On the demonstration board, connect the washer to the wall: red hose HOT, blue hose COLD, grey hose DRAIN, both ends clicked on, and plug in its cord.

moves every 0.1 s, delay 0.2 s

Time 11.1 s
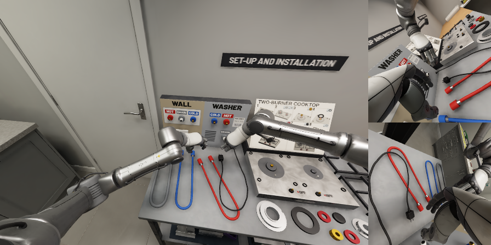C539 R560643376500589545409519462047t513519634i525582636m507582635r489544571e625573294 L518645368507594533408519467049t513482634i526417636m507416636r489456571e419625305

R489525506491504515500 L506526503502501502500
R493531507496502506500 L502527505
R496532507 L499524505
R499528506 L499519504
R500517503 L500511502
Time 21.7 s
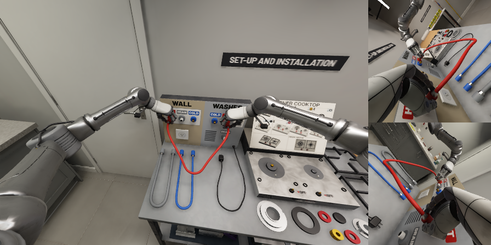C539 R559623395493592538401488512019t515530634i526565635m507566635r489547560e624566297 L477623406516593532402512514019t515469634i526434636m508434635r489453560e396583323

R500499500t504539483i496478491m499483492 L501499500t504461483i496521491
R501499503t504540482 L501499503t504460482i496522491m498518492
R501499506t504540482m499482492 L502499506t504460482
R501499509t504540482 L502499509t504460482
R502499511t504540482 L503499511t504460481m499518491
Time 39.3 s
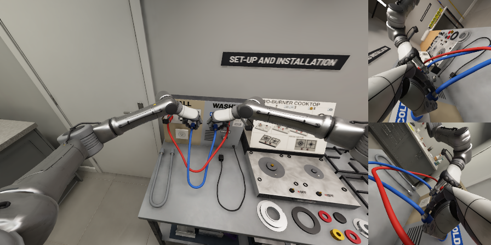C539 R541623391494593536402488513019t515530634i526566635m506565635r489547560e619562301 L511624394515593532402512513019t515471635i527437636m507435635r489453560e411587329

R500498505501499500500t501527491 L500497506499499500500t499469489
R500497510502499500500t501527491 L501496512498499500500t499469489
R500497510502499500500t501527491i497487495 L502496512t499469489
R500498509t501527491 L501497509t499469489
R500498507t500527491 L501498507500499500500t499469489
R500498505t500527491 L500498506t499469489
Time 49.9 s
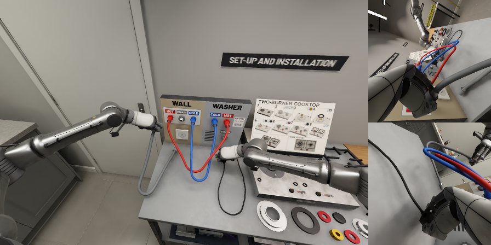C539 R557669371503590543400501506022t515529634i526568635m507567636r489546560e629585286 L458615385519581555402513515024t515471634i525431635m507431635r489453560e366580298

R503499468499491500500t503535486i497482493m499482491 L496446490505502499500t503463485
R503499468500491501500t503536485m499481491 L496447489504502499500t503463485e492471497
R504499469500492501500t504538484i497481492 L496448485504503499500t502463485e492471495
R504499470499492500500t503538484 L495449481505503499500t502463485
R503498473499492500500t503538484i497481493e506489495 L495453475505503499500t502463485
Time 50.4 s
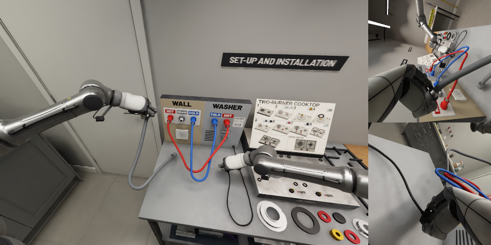C539 R558668355496590543400500491022t515530634i525568635m507567635r489547560e636580278 L456587380523575562403512520024t515471634i525431635m507431635r489453560e360564294

R502499477499494500500t504538484e504491497 L495459471504502499500t502463485
R501499487500497500500t504538484 L496468474503502499500t502463485
Rt503535486i498483494m498482492 L498478480t502463485
Rt502527491i498487496m498486494 L499489490500501500500t502463485
Rt502527491 L500496497t502463485
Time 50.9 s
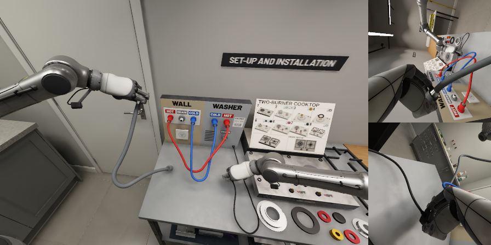C539 R560668345492590542402501481022t515530634i525568635m508567636r489547560e639577276 L454566368526570567404512525024t515471634i525431635m507431635r489453560e354552285

R500499499t502527490 Lt502463485
Rt502527490i498486495 Lt502463485
Rt502527491 L500499497t501463485
Rt502527491 Lt501463485
R500499498t502527491 Lt501463485
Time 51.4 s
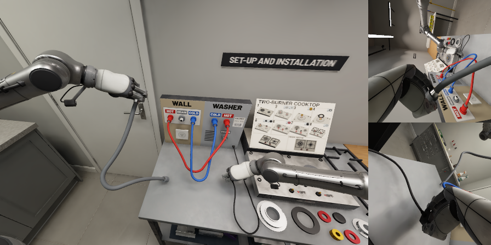C539 R559668344492590542402500481022t515529634i525568635m507567636r489547560e639577275 L454564367526570567404511526024t515471634i525431635m507431635r489453560e354551284

R500500498t502527491 Lt501463485
Rt502527491 Lt501463485i499518494
Rt502528491 Lt501463485
Rt502528491 Lt501463485
Rt502528491 Lt501463485
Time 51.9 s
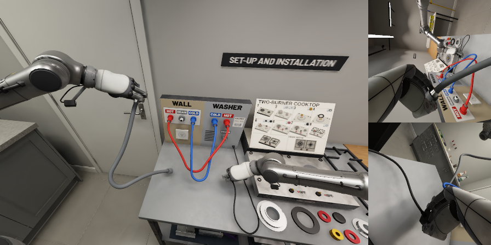C539 R559668344492590542402500481022t515529634i525568635m507567636r489547560e639577275 L454564367526570567404511526024t515471634i526431635m507431635r489453560e354551284

Rt502528491 Lt501463485
Rt502528491 Lt501463485
Rt502528490 Lt501463485
Rt502528490 Lt501463484
Rt502528490 Lt501463484
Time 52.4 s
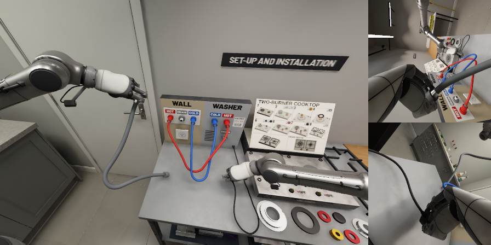C539 R559668344492590542402500481022t515529634i525568635m507567636r489547560e639577275 L454564367526570567404511526024t515471634i527432635m507431635r489453560e354551284

Rt502528491i498487496 Lt501463484
Rt502528491 Lt501463485
Rt502528490 Lt501463485
Rt502527490m499485493 Lt501463485
Rt502527490 Lt501463485
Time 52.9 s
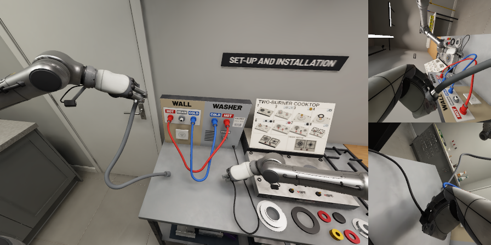C539 R559668344492590542402500481022t515529634i525568636m507567636r489547560e639577275 L454564367526570567404511526024t515471634i527432635m507431635r489453560e354551284

Rt502527490 Lt501463485
Rt502527491 Lt501463485
Rt502527491 Lt501463485
Rt502527491 Lt501463485i496518493
Rt502527491 Lt501463485
Rt502527491 Lt501463485
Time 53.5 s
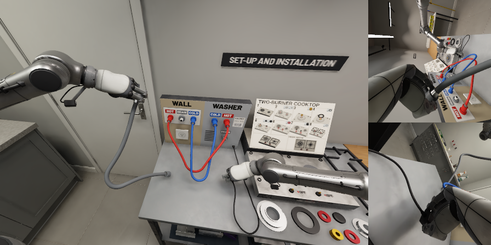C539 R559668344492590542402500481022t515529634i525568636m507567636r489547560e639577275 L454564367526570567404511526024t515471634i526431635m507431635r489453560e354551284

Rt502527491 Lt501463485
Rt502527491 Lt501463485
R500499498t501527491 Lt501463485
R497498489500499500500t501527491 L500506497499500500500t501463485
R493498476500498500500t501527491 L499516496497499500500t501463485
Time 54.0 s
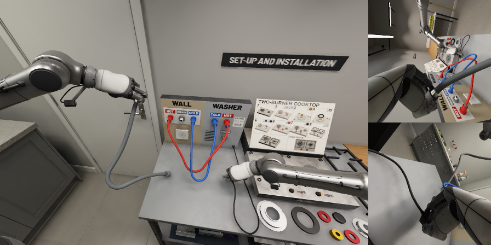C539 R559668344492590542402500481022t515529634i525568636m507567636r489547560e639577275 L454564367526570567404511526024t515471634i525431635m507431635r489453560e354551284

R489499463500498500500t501527491 L498524494496499501500t501463485
R486500453500498500500t501527491 L498527493496499501500t501463485
R480499449500497500500t501527491 L498528493496500501500t500463485
R475499451500496500500t502531489i498485495m499484493 L498528493495500501500t500463485m499518492
R466501461500496500500t502531489 L498528494495499501500t500463485
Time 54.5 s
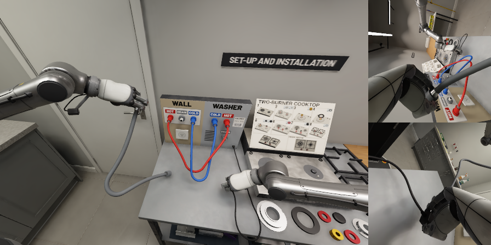C539 R554668327491591541403501477022t515529634i525568636m507567636r489547560e643582264 L453576365525573563404512524024t515471634i525431635m507431635r489453560e353554282

R456502473500496501500t501527491i499487495m499485493 L498529495495499501500t500463485
R449501486500496501500t501527491 L498529495495499501500t500463485
R447501497500496500500t501527491 L497528495495499501500t500463485
R446501503500496500500t502530490i497487496 L498528494495499501500t500463485
R446502505500497501500t503533488i497485495m498483492 L498528494496499501500t500463485
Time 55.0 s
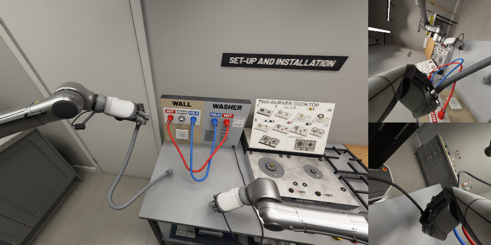C539 R532669313488591541405501470022t515529634i527567635m508567636r489547560e634600266 L452592362523579557403512522024t515471634i525431635m507431635r489453560e353560282

R451503507500497501500t503537485i497483494m498481491 L498525493496499501500t500463485
R458505507t504538484i497482493m498480490 L499519494497500501500t500463485
R466507508500498500500t504538484 L500512496t500463485
R473509509501498500500t504538484 L501504498499500500500t500463485
R477511511501498501500t504538484 L501499498t500463485
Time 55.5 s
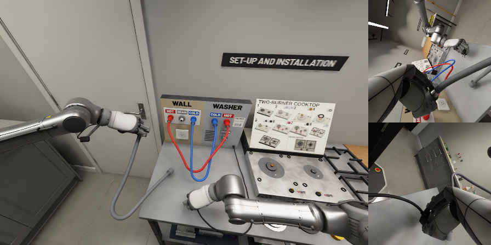C539 R505672317486591539406501465022t515529634i526567635m508567635r489547560e615613279 L451606360521583552403512520024t515471634i525431635m507431635r489453560e353565281

R479512512500498501500t504538484 Lt500463485
R481512512t504538484 Lt500463485
R483511511501499500500t504538484 Lt500463485
R490507506501499500500t504538484 Lt500463485
R497502501t504537486i497483494 Lt499463485
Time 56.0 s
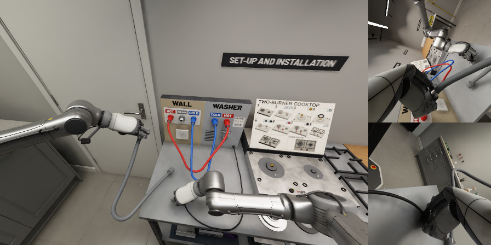C539 R494678323485591539407500462022t515529634i526567635m508567635r489547560e603616286 L451606360521583552403513520024t515471634i525431635m507431635r489453560e353565280

Rt504537485i497484494m498481491 Lt499463485
Rt504539484i497483494 Lt499463485
Rt504539484 Lt499463485
Rt504539484 Lt499463485m499518493
Rt505539484 Lt499463485
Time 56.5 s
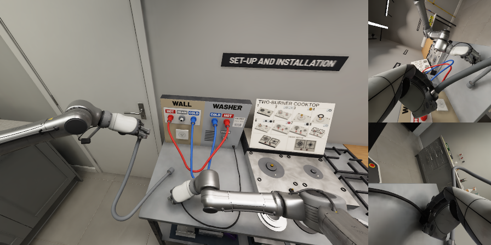C539 R492679325484590539408500461021t515529634i526567635m509567635r489547560e602616287 L451606360521583552403513520024t515471634i525431635m507431635r489453560e353565281

Rt505539484 Lt499463485
Rt505539484i497484494 Lt499463485
Rt505539484 Lt499463485
Rt505539484 Lt499463485
Rt505539484 Lt499463485
Rt505539484 Lt499464485
Rt505539484 Lt499464485
Rt505539483m497480490 Lt499464485
Rt504529490i498488496m498486494 Lt499463485
R502502499t501509498i499497499m499496498 Lt498463485
R502503500t500499500i500501500m501500500 Lt498464485
Rm500501500 Lt498464485
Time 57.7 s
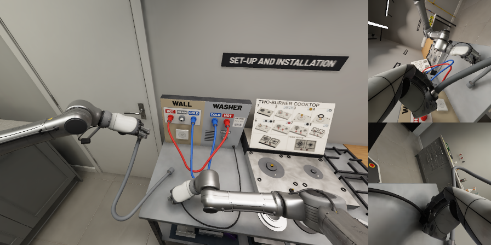C539 R492679325484590539408500461023t515527634i526567635m508567635r489547560e602616287 L451606360522583552403513520024t515471634i525431635m507431635r489453560e353565281

Ri500502500 Lt498464485
Rt500501500m500501500 Lt498464485
R503500499t500498500i500505501m500504500 Lt498464485
R504490496t499496499i500510501m500510500r500498504 Lt498464485
R504479492t499493499i500515501m499514499r500499505 Lt498464485
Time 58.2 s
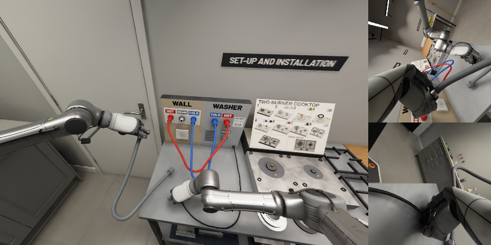C539 R492679325484591539408500461027t514525634i526568634m509569635r489547560e603616288 L451606360522583552403513520024t515471634i525431635m507431635r489453560e353565281

R504470490t499491499i500513500m499516499r500499506 Lt498464485
R502469492499502500500t499491500i500510500m498511500r500499506 Lt498464485
R498476501496507501500t499495501i500506500m499505501r500499505 Lt498464485
R494485510494511502500r500498504 Lt498464485
R490492516493514502500t500501500m500499500 Lt498464485
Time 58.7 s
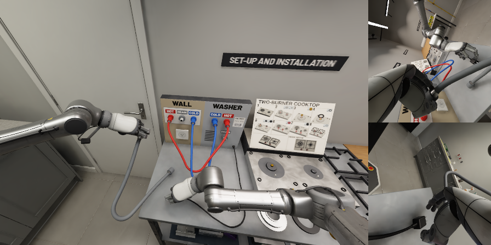C539 R493666323485591538406499466057t513514634i526586635m507588635r489544569e605613288 L451606360521583552403513520024t515471634i525431635m507431635r489453560e353565281

R487497519492516503500t500501500 Lt498464485
R487498520493516503500r500500501e479516498 Lt498464485
R487497520494516503500 Lt497464485
R488497521494516502500 Lt497464485i497519492
R488497521493517502500 Lt497464485
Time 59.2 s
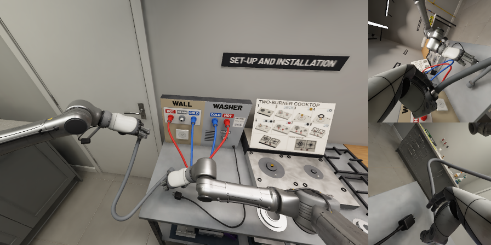C539 R486664333490596528401492494057t513514634i526587635m507587635r489543571e596620288 L451606360521583552403513520024t515471634i525431635m507431635r489453560e353565280

R489497522494517502500 Lt497464485
R491497522494517502500 Lt497464485
R493497523494516503500 Lt497464485
R496497524493516503500 Lt497463485
R498498525493515503500 Lt497463485
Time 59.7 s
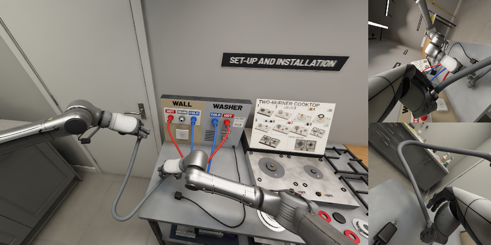C539 R481663345493598517404489526057t513514634i526587635m507587635r489543572e585624289 L451606360521583552403513520024t515471634i525431635m507431635r489453560e353565280

R499498525493515504500 Lt497463485
R500499523493515503500 Lt497464485
R501499519495513503500 Lt497464485
R501499511498507502500 Lt497464485i498519493
Lt496463485
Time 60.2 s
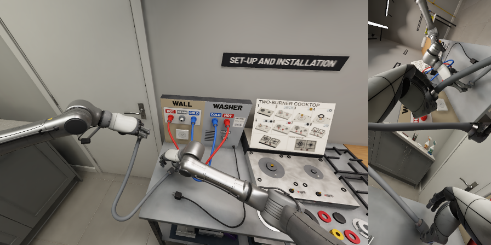C539 R480663357491599505415489552057t513514634i526587635m507587635r489543572e576625290 L451606359521583552403513520024t515471634i525431635m507431635r489453560e353565280

Lt496463485
Lt496464485
Lt496464485
Lt496464485
R501499499 Lt496464485
R501499500 Lt496464485
Lt496464485
